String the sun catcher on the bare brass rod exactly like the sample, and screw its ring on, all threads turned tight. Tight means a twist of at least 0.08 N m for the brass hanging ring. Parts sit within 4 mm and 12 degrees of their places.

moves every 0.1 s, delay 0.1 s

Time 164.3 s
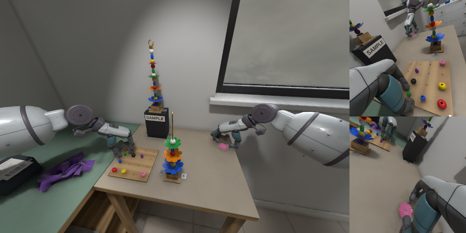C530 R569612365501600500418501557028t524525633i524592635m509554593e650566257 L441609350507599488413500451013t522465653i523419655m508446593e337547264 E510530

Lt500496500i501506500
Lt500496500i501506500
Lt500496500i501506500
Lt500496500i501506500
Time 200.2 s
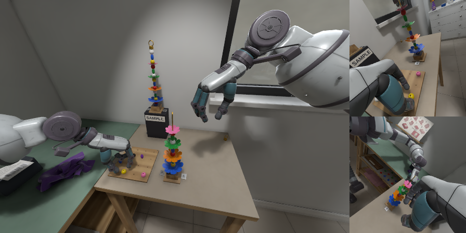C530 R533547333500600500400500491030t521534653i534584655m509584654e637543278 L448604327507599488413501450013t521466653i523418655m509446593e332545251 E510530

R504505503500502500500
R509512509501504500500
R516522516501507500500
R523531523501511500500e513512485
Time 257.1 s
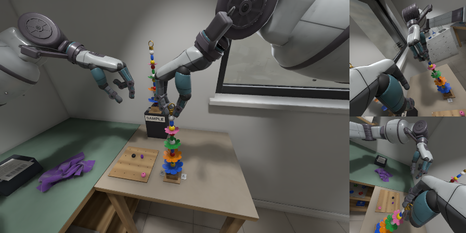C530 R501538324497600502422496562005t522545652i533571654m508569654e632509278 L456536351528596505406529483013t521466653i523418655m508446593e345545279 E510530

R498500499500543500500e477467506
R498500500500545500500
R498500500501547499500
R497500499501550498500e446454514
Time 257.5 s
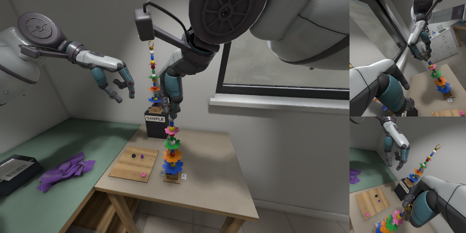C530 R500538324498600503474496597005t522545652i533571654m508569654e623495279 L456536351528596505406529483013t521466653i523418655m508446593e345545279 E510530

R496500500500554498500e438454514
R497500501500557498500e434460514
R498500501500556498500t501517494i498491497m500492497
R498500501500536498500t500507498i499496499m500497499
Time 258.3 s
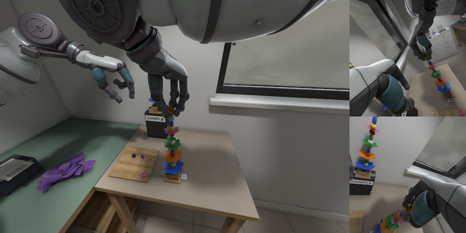C530 R499538324503600503560495580009t522543653i534573655m508570654e598477286 L456536351529596505406529483013t521466653i523418655m508446593e345545279 E510530

R503500499501446501500t500498500i500501500m500503500
R503500499500447501500t500496500i500504500m500505500e561541484
R503500500500450501500t499496500i500504499m500506500
R502499501500452501500m500503500
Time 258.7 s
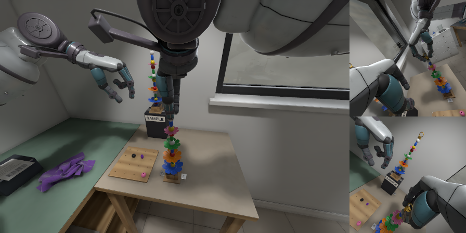C530 R500538323501600504496496600013t522541653i534575655m508573654e616488281 L456536351529596506406529483013t521466653i523418655m508446593e345545279 E510530

R502500501500455501500t500499500i500501500m500502500e534544492
R502501502500457502500
R502500502500458502500m501501500
R501500502499458501500m501501500e506535507
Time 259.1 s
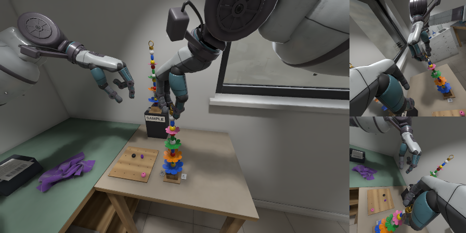C530 R500538324498600504435496576019t522538653i534578654m508577654e630506278 L456536351529596506406529483013t521466653i523418655m508446593e345545279 E510530

R501501502499458501500
R500501502499457501500
R500501502499456501500
R500501502499454500500i500499500m500499500e471528529
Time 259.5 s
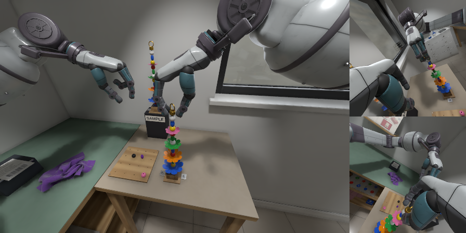C530 R501538324496600502403495523019t522538653i534578654m509578654e630521283 L456536351528596506406529483013t521466653i523418655m508446593e345545279 E510530

R499501503499449499500t499503500i500496500m500496500
R498500502499444499500i500496500e447517538
R497501502499442499500i500495500m500495500
R497501501499445499500t500503500i500495500m500495500e442505531
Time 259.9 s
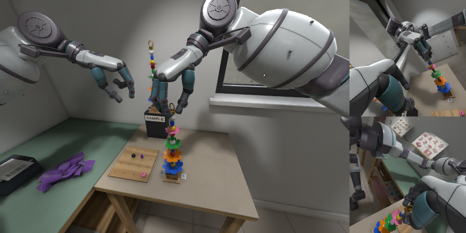C530 R501538325495600498419495442013t521540653i534574654m509574654e608533300 L456536351528596505406529483013t521466653i523418655m508446593e345545279 E510530

R498500501499465499500i500495500m500495500
R499499500499487499500t500498500i500497500m500495500
R501500499500497499500t500503499i499498499m499499499
Rt501513496i499495497m499496497
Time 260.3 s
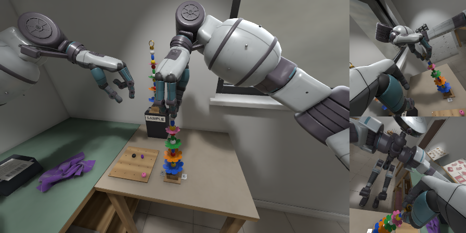C530 R500538325496600495449494414009t521540653i534570655m509570655e599533305 L456536351529596505406529483013t521466653i523418655m508446593e345545279 E510530

Rt502522493i498492497m499493496
Rt502522493i498490497m499492496
R500499500500504499500i498490496m499491496
R501499499500525500500i498488496m500490496
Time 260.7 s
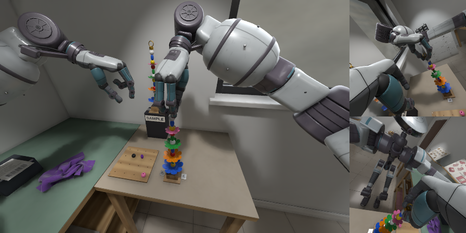C530 R500538325497600495450494413005t522544652i534570655m508569654e598533305 L456536351528596505406529483013t521466653i523418655m508446593e345545279 E510530

R502499499500546500500e549495475
R504499498500557501500
R503499497500558501500e558482461
R501499497500553502500
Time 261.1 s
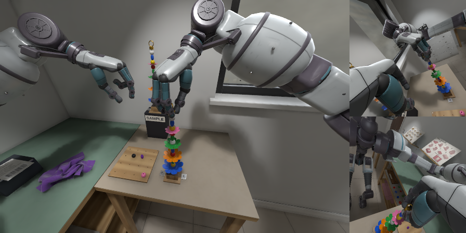C530 R500538325497600497411496454005t521544652i534569655m509569654e614531297 L456536351529596505406529483013t521466653i523418655m508446593e345545278 E510530

R499499498501548502500
R499500498501545501500e528470470
R499499498501543501500
R499499498501542501500
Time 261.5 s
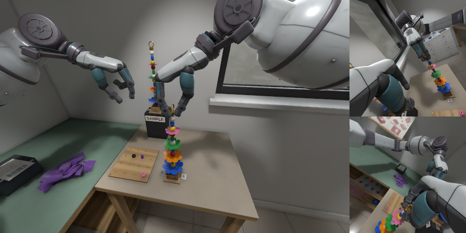C530 R501538324496600500403496526005t521544652i534569655m509569654e630519283 L456536351529596506406529483013t521466653i523418655m508446593e345545279 E510530

R499499498501542501500
R499500498501542501500e493461491
R498500499501542500500e482466502
R498500499501544499500
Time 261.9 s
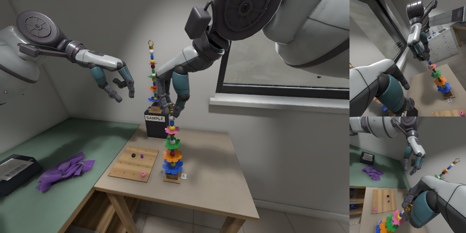C530 R500538324497600503443496582005t521544652i534569655m509569654e629501277 L456536351528596505406529483013t521466653i523418655m508446593e345545279 E510530

R498501500500546499500
R497500500500548499500e454455512
R497500500500552499500
R497500500500556499500e436458515
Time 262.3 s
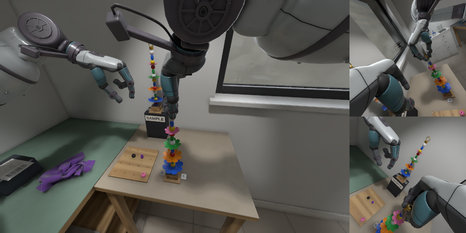C530 R500538324499600504499496600005t521544652i534569655m509569654e617489281 L456536351528596505406529483013t521466653i523418655m508446593e345545279 E510530

R497500501500558498500
R498500501500550497500t502513496i498493497m499494497e442474512
Rt500503499i499498499m500498499
R501500500500498498500t500499500i500501500m500501500
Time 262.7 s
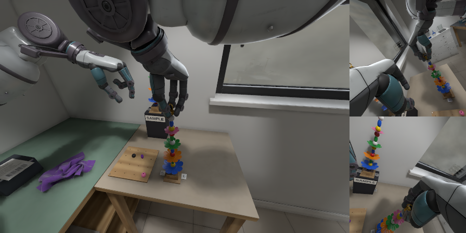C530 R500538324502600503570496571005t521544652i534569654m509569654e592475287 L456536351528596505406529483013t521466653i523418655m508446593e345545279 E510530

R503500499500473499500
R503500498500456500500i500501500m500501500e547520490
R503500499500448501500t500500499m500502500
R502500499500446501500t500497500i500503500m500504500e562539485
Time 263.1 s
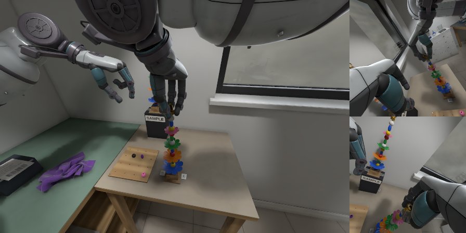C530 R500538324503600504546495589009t521541653i535571655m509570654e600479285 L456536351529596506406529483013t521466653i523418655m508446593e345545279 E510530

R502500500501448501500t500494500i500508500m500509500
R502500500501451501500t500494500i500508499m500508500e550544486
R502500501500454502500t500497501i499504500m500504501
R502500501499456502500t500501500
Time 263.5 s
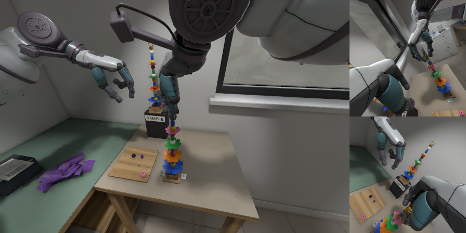C530 R500538323500600505471495596022t521536653i535578654m509579654e623495280 L456536351529596506406529483013t521466653i523418655m508446593e345545279 E510530

R502501501499458501500t500503500m500499500e522539497
R502500502499458501500t500502500i500499500
R501500502499458501500
R501501503499458501500
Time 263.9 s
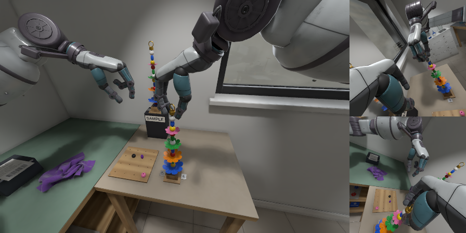C530 R501538324497600503415496553021t521538653i534578655m509579654e632516280 L456536351528596506406529483013t521466653i523418655m508446593e345545279 E510530

R500501503499457501500e486534521
R500501502499456501500
R499501502499452500500t500502500i500497500m500497500
R499500502499447499500t500504500i500495500m500495500e454521536
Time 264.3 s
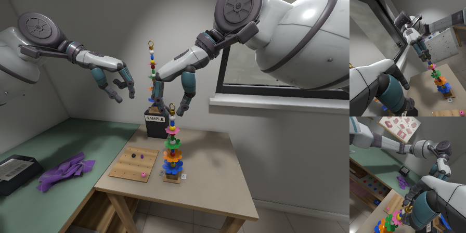C530 R501538324495600501400495500021t521538653i534578655m509579654e626526287 L456536351528596506406529483013t521466653i523418655m508446593e345545279 E510530

R498501502499443499500t500504500i500495500m500495500e445513537
R497500502499441499500t500504500i500494500m500495500
R497501501499451499500t500504500i500494500m500495500e446504528
R498500500499474499500t499500500i500499500m500499500
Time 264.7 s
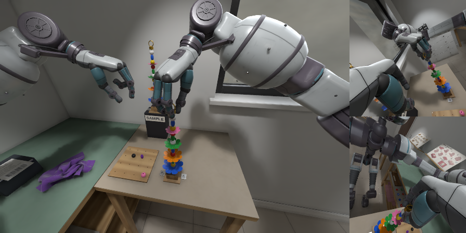C530 R501538325495600496439494421011t522541653i534572655m509572655e601534304 L456536350528596505406529483013t521466653i523418655m508446593e345545279 E510530

Rt501508497i499497498m499498498
Rt502516494i498493496m499494496
R501500500500500499500t502522492i498489496m499491496
Ri498489496
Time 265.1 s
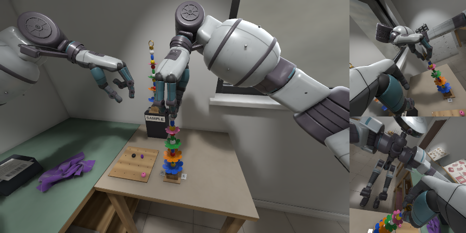C530 R500538325497600495450494414007t522544652i534571654m509571653e598534305 L456536351528596506406529483013t521466653i523418655m508446593e345545279 E510530

R499499500500511499500
R500499499500534499500i497489496e535497483
R503499498500551500500m500491496e554492471
R504499497501558501500
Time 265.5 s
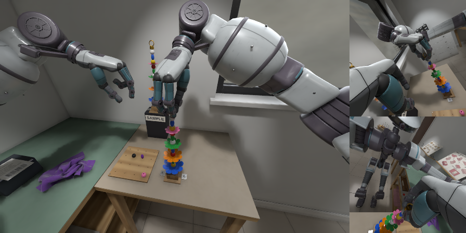C530 R500538325498600496432495427005t521545652i534570654m509570654e605533302 L456536350529596505406529483013t521466653i523418655m508446593e345545278 E510530

R502499497501557502500e555482461
R500498498501551502500
R499499498500547502500
R499500498500544502500e524469472
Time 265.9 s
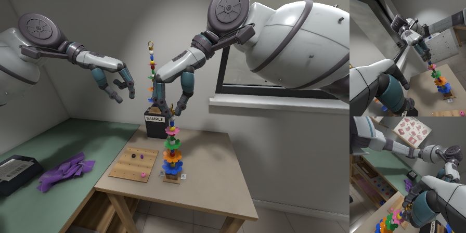C530 R501539325497600500400497499005t521545652i534570654m509570654e625525288 L456536351529596506406529483013t521466653i523418655m508446593e344546279 E510530

R500499498501543501500
R500499498501542501500
R499499498501542501500
R498499498501542500500
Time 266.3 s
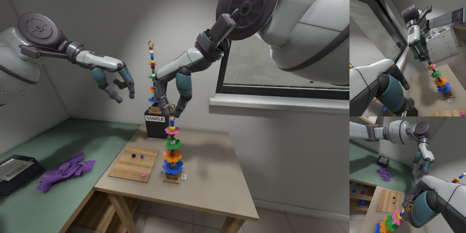C530 R501538324497600502420496559005t521545652i534570654m509570654e632511278 L456536351529596505406529483013t521466653i523418655m508446593e345545279 E510530

R498499499501543500500
R498499500501545500500
R497499500501546500500
R497500499500550499500
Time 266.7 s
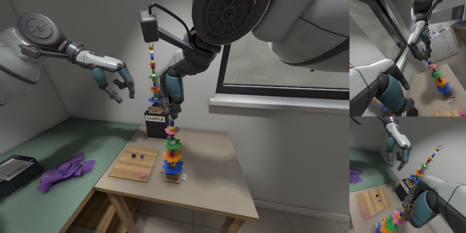C530 R501538324498600504471496596005t521545652i534570654m509570654e624496279 L456536351528596505406529483013t521466653i523418655m508446593e345545279 E510530

R497500500500554499500e439457516
R497500500500556498500
R497500501500558498500t502518493i498490496m499492496e433468515
R498499501500541498500t501509497i499495498m499496498
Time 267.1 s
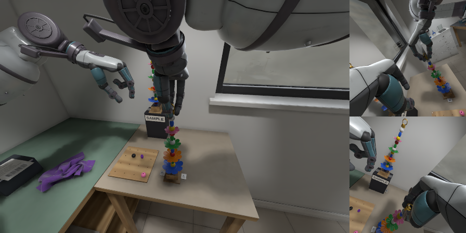C530 R500538324501600504546496589005t521545652i534570654m509570654e602480286 L456536351528596505406529483013t521466653i523418655m508446593e345545279 E510530

R499499500500514498500t500499500i500501500m500500501
R502500499500487499500m501501500
R503500499500466499500i500501500e535513493
R503500499500452500500t500500499m500501500
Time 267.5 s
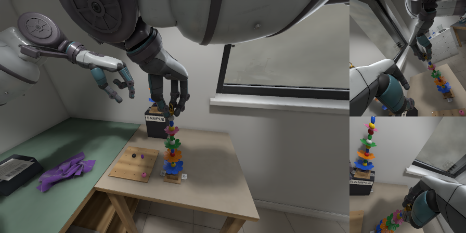C530 R500538324503600503568495573009t522543652i534572655m509571654e593476288 L456536351529596505406529483013t521466653i523418655m508446593e345545278 E510530

R502499499500446500500t500499500i500501500m500502500e561532485
R503500499501446501500t499496500i499503500m500505500
R503500499501449502500i499503499m500505500e554544484
R503500500500452502500m500503500
